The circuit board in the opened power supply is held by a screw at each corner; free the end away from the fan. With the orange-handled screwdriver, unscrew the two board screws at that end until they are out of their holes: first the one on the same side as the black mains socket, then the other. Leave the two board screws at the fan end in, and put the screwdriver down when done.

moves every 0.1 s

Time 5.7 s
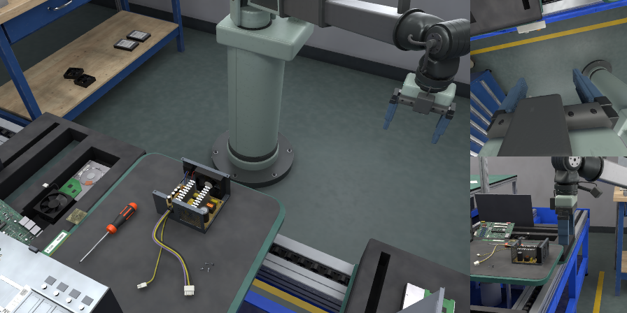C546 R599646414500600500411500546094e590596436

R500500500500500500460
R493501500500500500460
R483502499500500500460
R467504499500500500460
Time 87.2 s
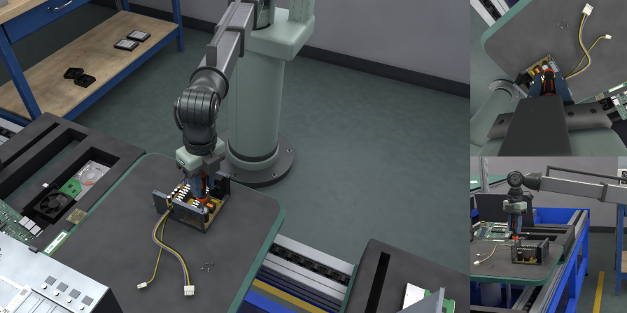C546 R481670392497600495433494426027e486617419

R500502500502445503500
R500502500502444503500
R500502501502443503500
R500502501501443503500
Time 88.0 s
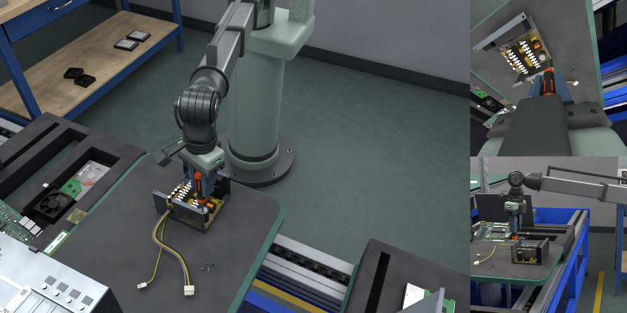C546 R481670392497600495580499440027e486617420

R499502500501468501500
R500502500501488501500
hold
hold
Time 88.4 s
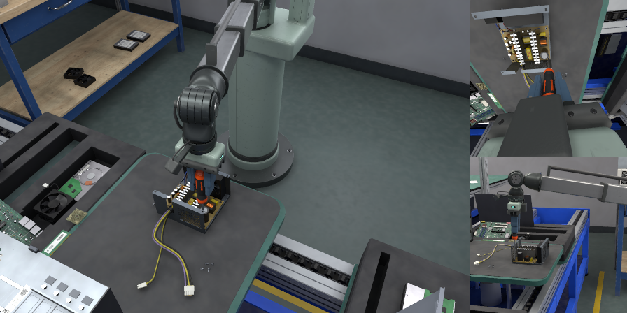C546 R481670393497600495593501464027e486617420

R500500500
R500498500500503500500
R500497500499522499500
R501498500499543498500
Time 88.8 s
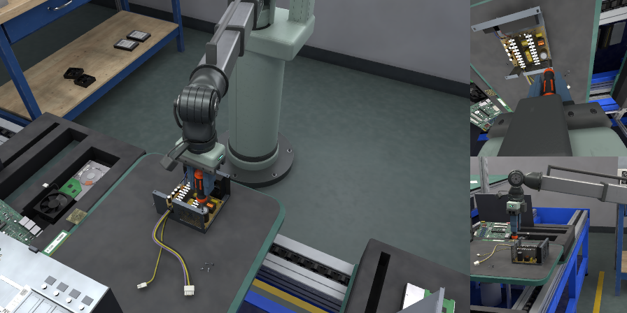C546 R481669393497600495583500444027e486616420

R501499499499553497500
R500500499498555497500
R500500500498554497500
R500500500498554497500
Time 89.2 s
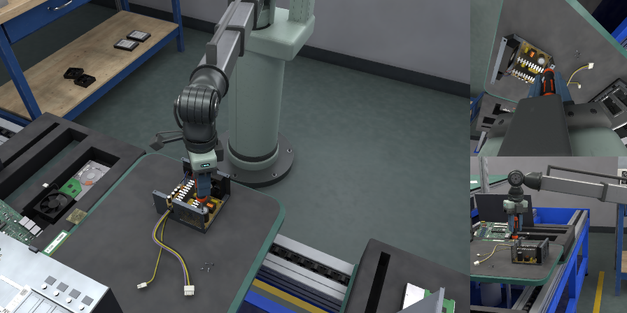C546 R481669392497600495516495401027e486616420

R500500499499555497500
R500500499499555497500
R500499499499556497500
R500499499498555497500
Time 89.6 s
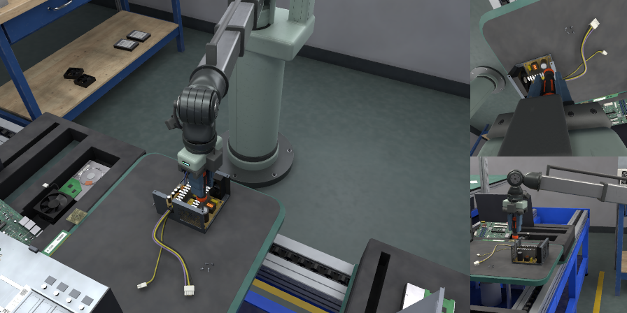C546 R481669392497600495438495422027e486616419

R499500499498555497500
R499500500498555497500
R499500500499555497500
R500499500499555497500
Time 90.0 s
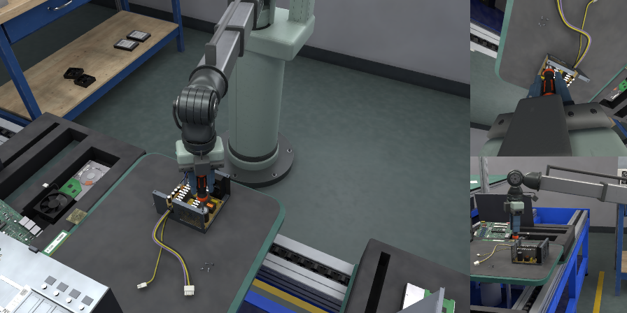C546 R481669392497600495400497494027e486616419

R499500500499556497500
R499500500498554497500
R499500500498555497500
R500499501498556497500
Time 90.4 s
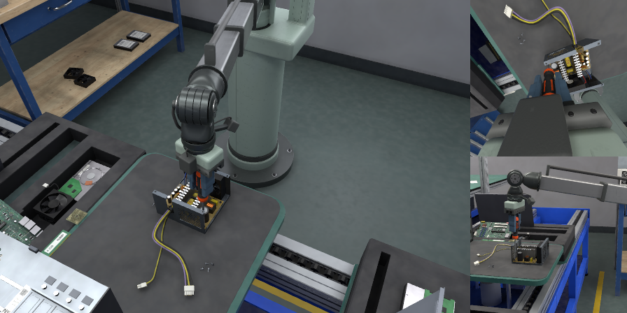C546 R481669392498600495428502569027e486616419

R500499501499554497500
R499500501499555497500
R499500500498554497500
R500500501498555498500
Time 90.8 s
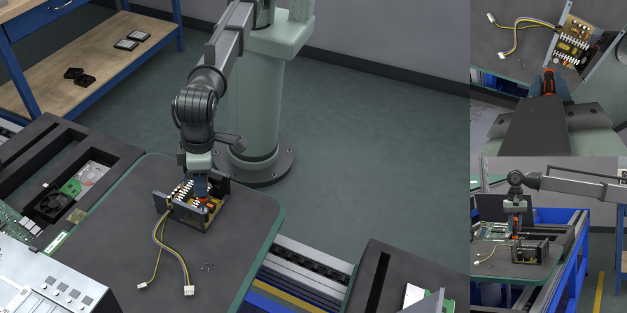C546 R480669392497600495502505600027e485616419

R501500501499555497500
R500500501499555497500
R500500501498555497500
R501500500498551498500
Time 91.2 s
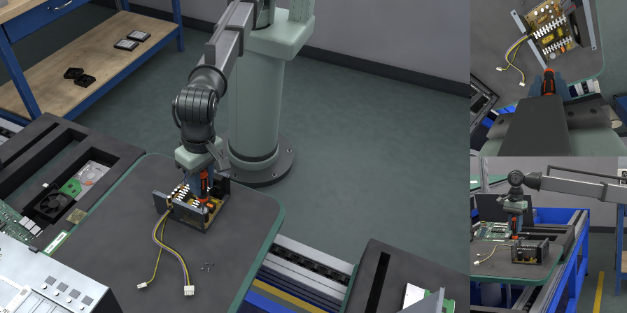C546 R480669393497600495575505566027e485616420

R500502500499531499500
R500504500500508500500
R500503500501479501500
R500502499501457502500
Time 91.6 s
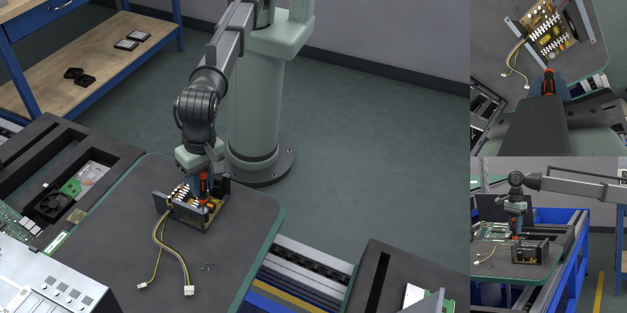C546 R480670392497600495572506569027e486617420

R499502499502446502500
R500502499502444503500
R500502500502444503500
R500502500502444503500
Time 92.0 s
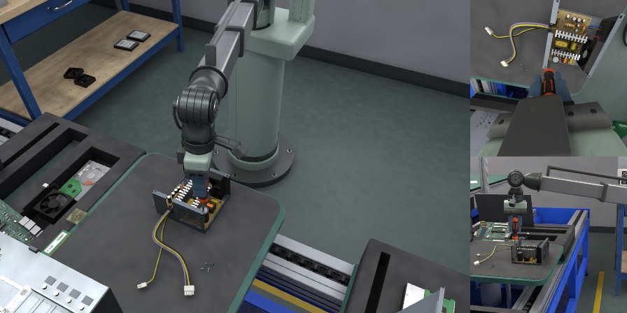C546 R480670392497600495499505600027e486617419

R500502499502443503500
R500502499502444503500
R500502499502444503500
R500502500502445503500
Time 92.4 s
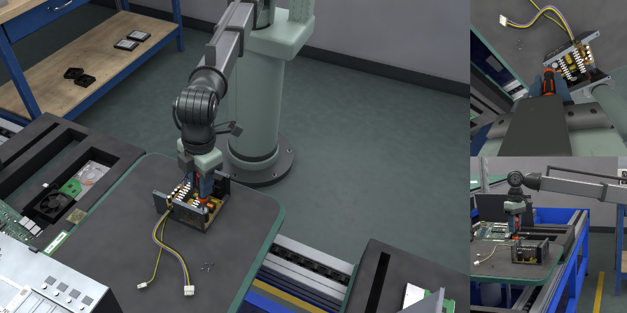C546 R481670392497600495425501567027e486617419

R501502500502443503500
R501502500502444503500
R501502500502443503500
R501502500502444503500
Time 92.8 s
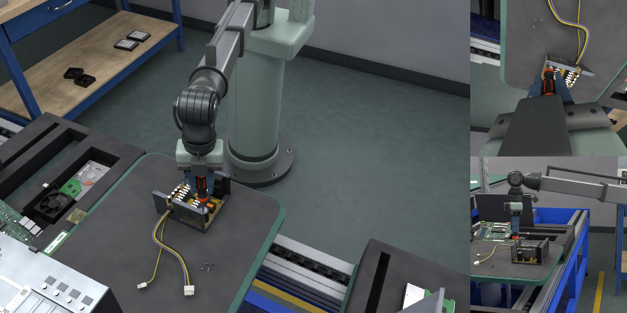C546 R481670392497600495401497489027e486617419

R500502500502445503500
R500502500502444503500
R500502501502443503500
R501502501501443503500
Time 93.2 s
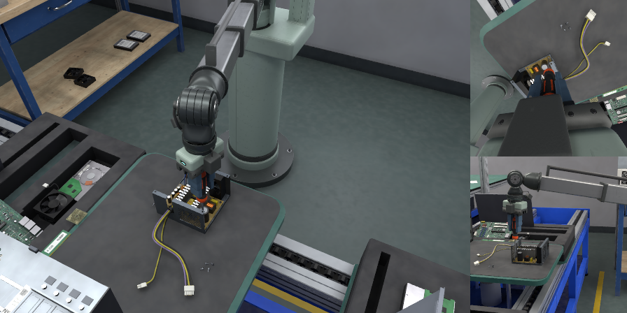C546 R481670392498600495441495419027e486617419

R500502501501445503500
R500502501502445503500
R500502500502444503500
R500502501502443504500
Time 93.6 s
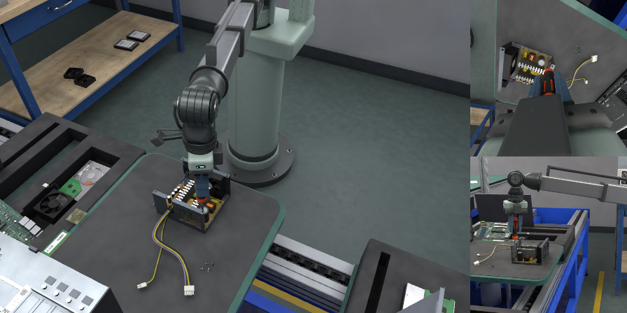C546 R481670392498600495518496402027e486617419

R500502501501443503500
R499502501502443503500
R499502500502445503500
R499502500502448503500
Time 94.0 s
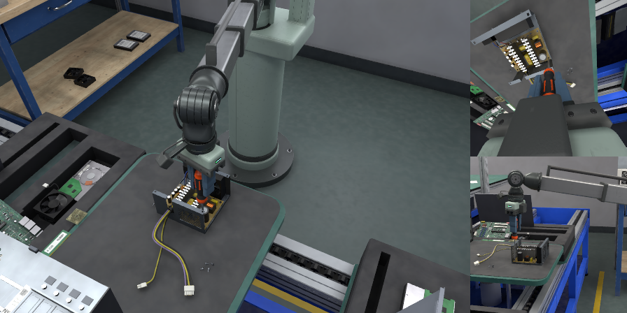C546 R481670392497600495585500447027e486617420

R499502501501466502500
R500502501500488501500
R500502500
hold
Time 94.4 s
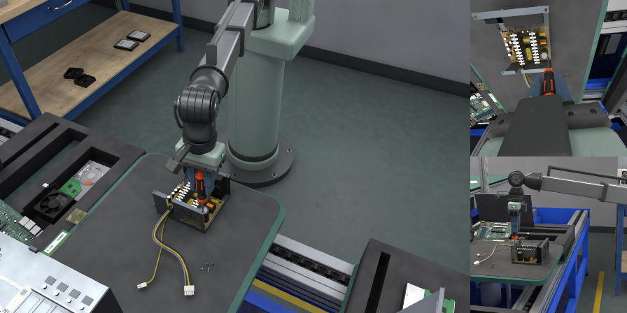C546 R481670393497600495593501464027e486617420

hold
R500499500500499500500
R500497500
R500494501
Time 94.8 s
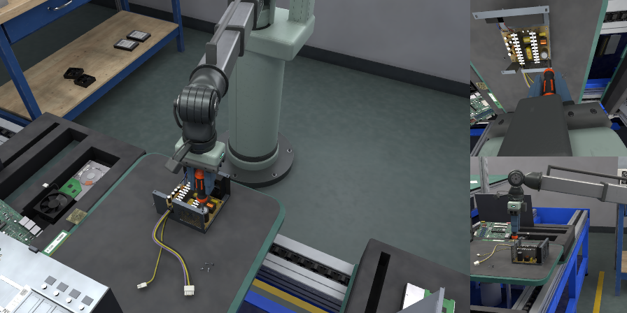C546 R481669393497600495594501465027e486616420

R500492501500501500500
R502489501500507500500
R504485502500515499500
R506477504499528498500
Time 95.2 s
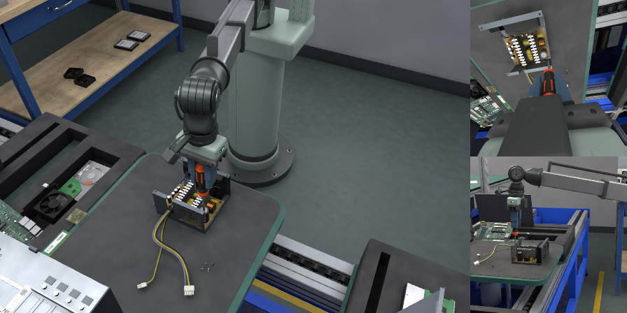C546 R482663393497600495586500449027e487612420

R504470506499539498500
R496470508499545498500
R486474510499549497500
R474485514499550497500
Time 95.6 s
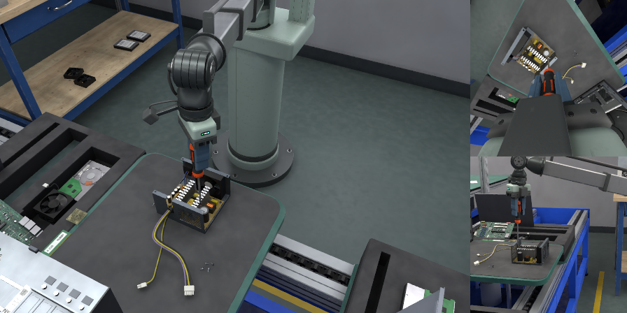C546 R479651397498600495534496406027e485601423

R465495518499550498500
R462499521498550498500
R461500521498550498500
R461500521499550497500
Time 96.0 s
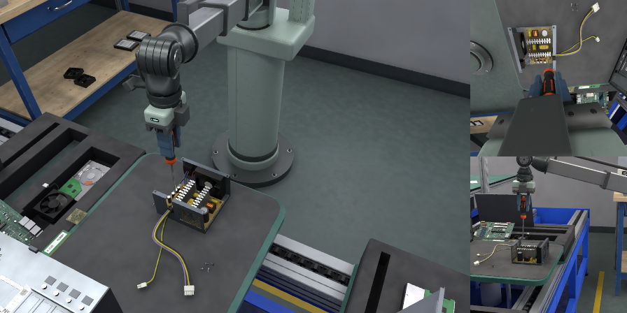C546 R462651406497600495459494409027e471600432

R463501520499549497500
R467509518499550498500
R474519515499549498500
R483530512499546498500
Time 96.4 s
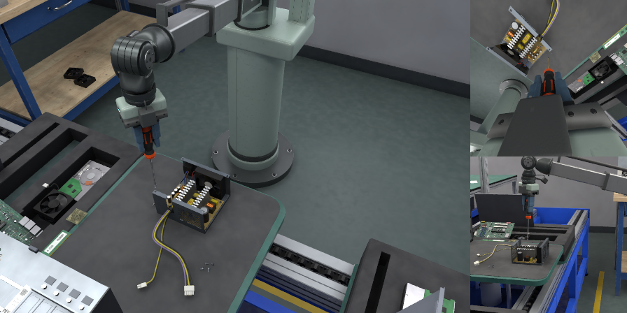C546 R449657414497600495408496460027e458604439

R494536507499538498500
R497532504499528499500
R499521501499517499500
R500511500500508500500
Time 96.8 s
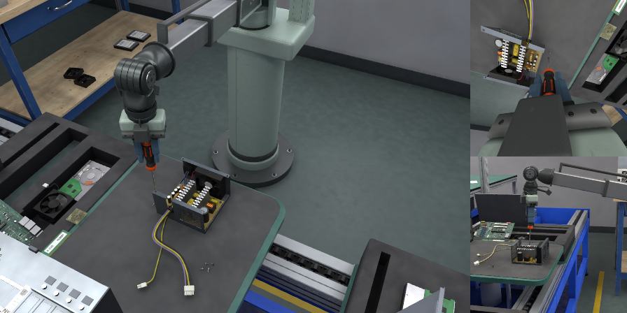C546 R448669415497600495400497496027e456616442

hold
R500500500500500500500
hold
hold
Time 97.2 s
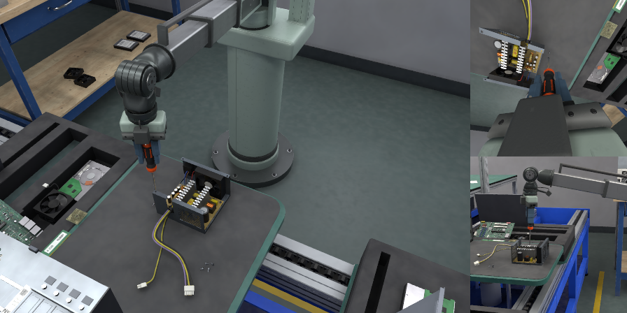C546 R448669415497600495400497497027e457617441

R500503500
R500506500
R500507500
R500505500
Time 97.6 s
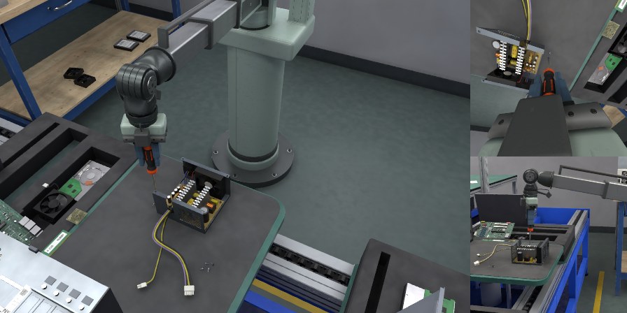C546 R448671415497600495400497497027e457618441

R500502501
R501501502
R502501504
R503502506
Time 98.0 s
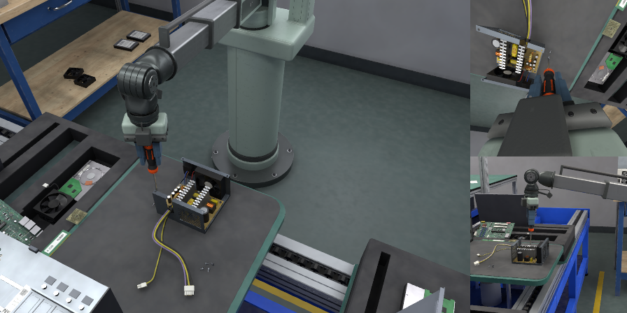C546 R448672416497600495400497497027e457619442

R504501507
R504498507
R502490507498501500500
R501483509494502501500
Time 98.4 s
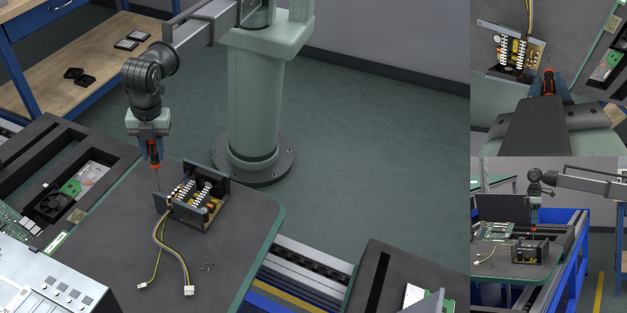C546 R449669419497600493400497498027e458618446

R499486520485506504500
R496494532477511507500
R490501539472515506500
R485505539470518504500
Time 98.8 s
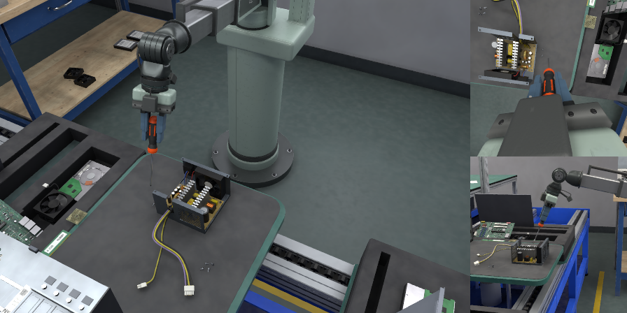C546 R446667433485591461402491518027e463619474

R484509536469517502500
R486514530468514502500
R491521519468508505500
R496527509468503509500
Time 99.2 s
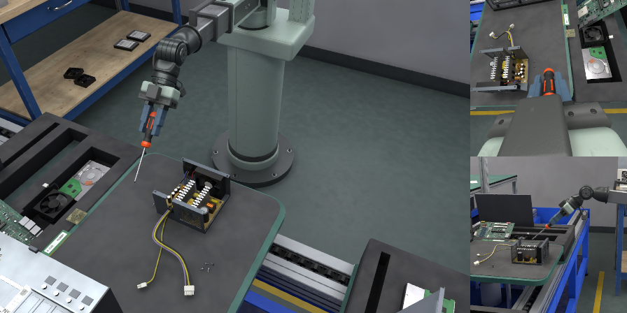C546 R441675444471562427407500537027e466639506

R499529502472501510500
R500532499475500510500
R500533496478500509500
R499535496479500509500
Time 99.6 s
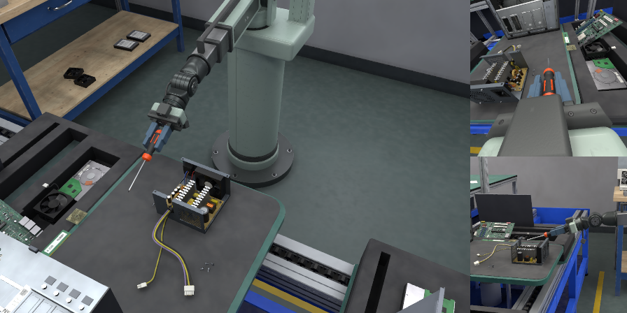C546 R441689443464527411407500537027e470667517

R499535496479500508500
R500533498482500507500
R500527499489500505500
R500520500495500502500
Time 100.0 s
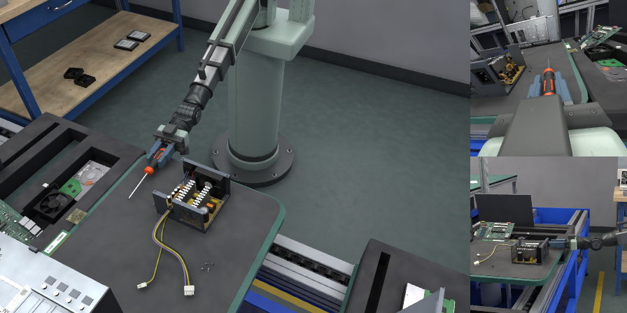C546 R441702442463503407407500537027e471692518

R500509500
R500502500500500500500
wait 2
R500500500500500500533
hold
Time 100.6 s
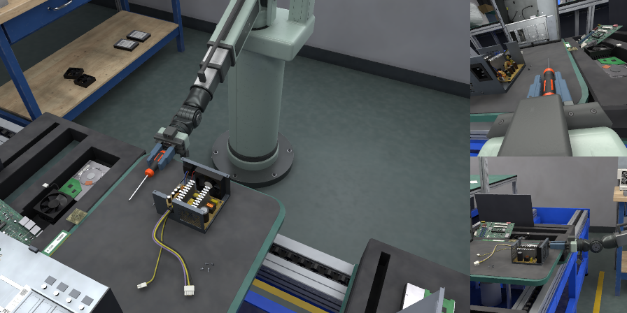C546 R441704442463503407407500537027e471695518

hold
hold
hold
hold
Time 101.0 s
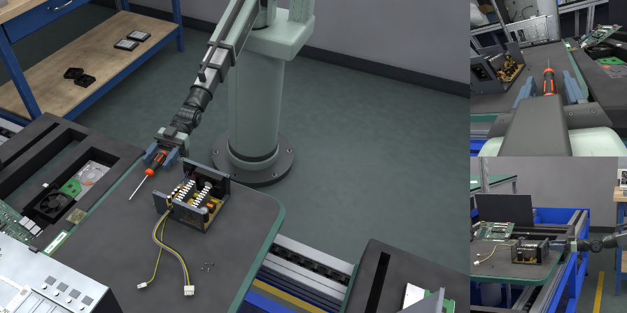C546 R441704442463503407407500537060e471695518

hold
hold
hold
R500493500502500499500
R500485500505500498500
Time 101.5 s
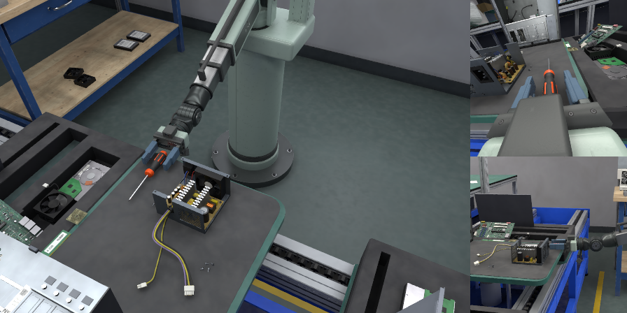C546 R441702442463505407407500537060e471694518

R499477500509500497500
R500474500513500495500
R501471500515500494500
R500468499517500493500
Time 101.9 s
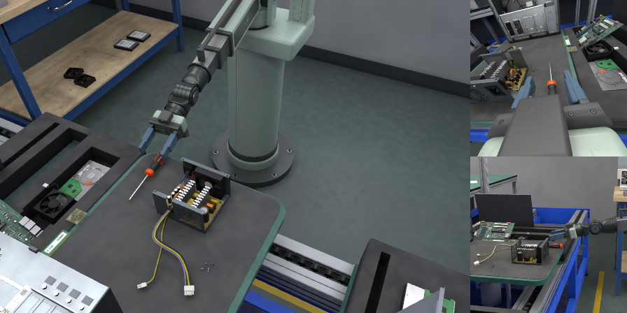C546 R441690442464526410407500537060e471675518

R499466498519500492500
R499471499516500494500
R499479500512500496500
R500490500507500497500
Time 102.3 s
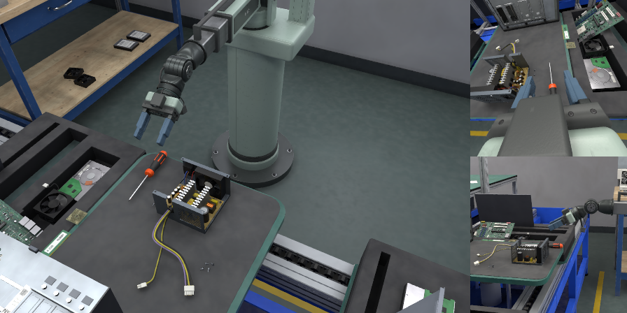C546 R440679442467548418407500537060e468653513

hold
hold
hold
hold
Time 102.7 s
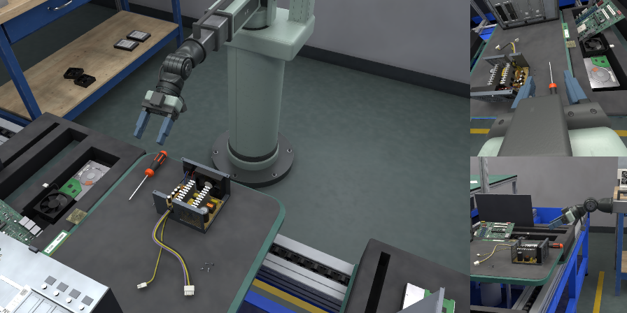C546 R440678442468549419407500537060e468651512

hold
hold
hold
hold
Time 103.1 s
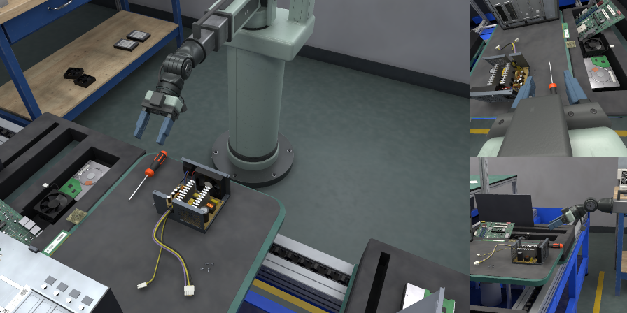C546 R440678442468549419407500537060e468651512

done
